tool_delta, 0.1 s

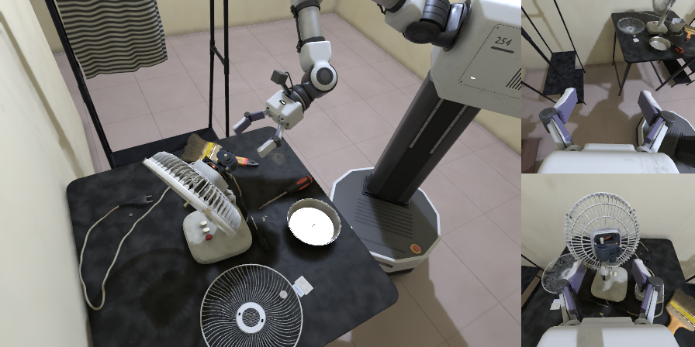R 23 501 509, -71 37 -60, -62 7 78, 77. L 844 472 279, -81 51 -28, -31 2 95, 96. Camera 1533, 8 77 64, 100 -10 0

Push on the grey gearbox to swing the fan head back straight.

R500500514501500500500 L500500500
